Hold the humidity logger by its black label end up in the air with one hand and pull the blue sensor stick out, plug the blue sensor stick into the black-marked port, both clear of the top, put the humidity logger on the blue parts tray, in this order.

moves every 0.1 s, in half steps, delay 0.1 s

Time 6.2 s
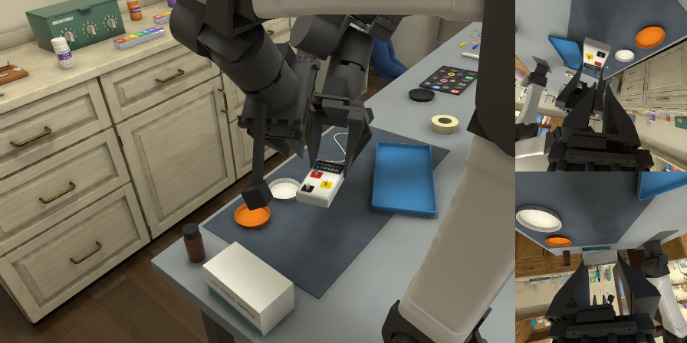C536 R523595378462571440585500447049 L511577368535572560413501550018

R546492556498524501500 L555508557513524499500
R525492533499514503500 L537506534506514499500
R511492515
R500490504
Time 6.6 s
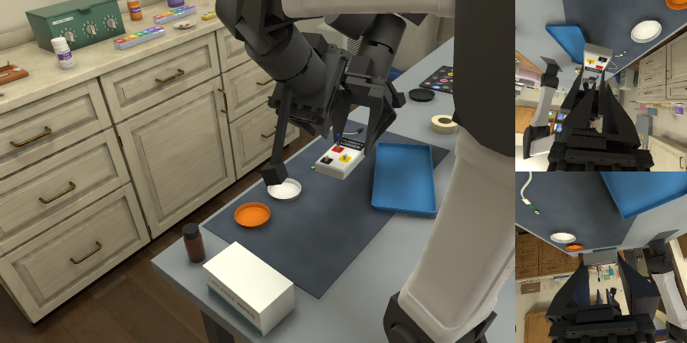C536 R532595387456571445577499436049 L520577378542568560420496560018

hold
R496490500497502503500
L503504501
hold
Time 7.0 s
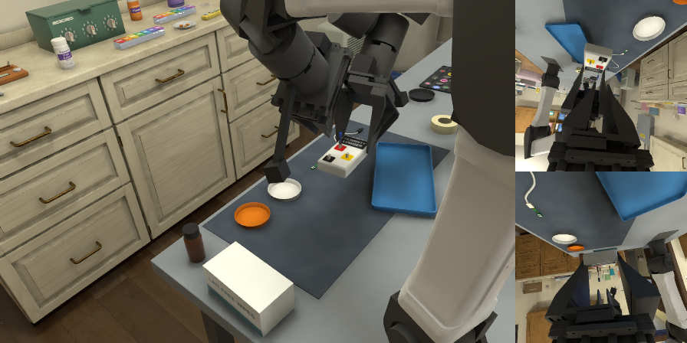C536 R532595387456571445577499436049 L520577378542568560421496561018

L510508507503502497500
L521516517507504495500
L532526528510506493500
L537530534513508490500
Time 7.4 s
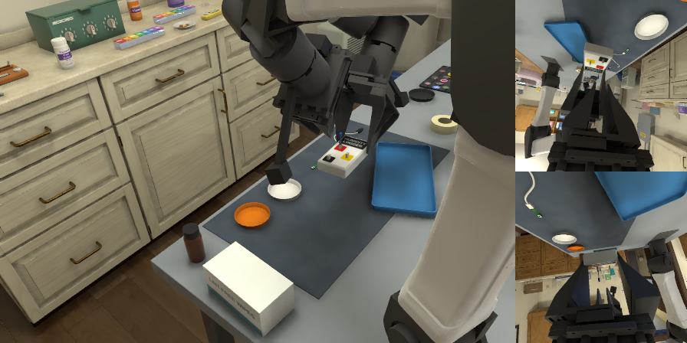C536 R532595387456571445577498436049 L522579380544566561421496562018

L534530533511506491500
L528528529508504494500
L525522526
L520518522
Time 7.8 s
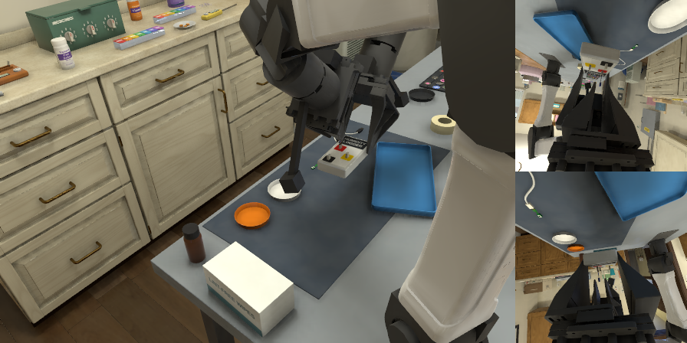C536 R532595387456571445577498436049 L528584386549560564423494564018

L515514515
hold
R494488501 L505506502
hold
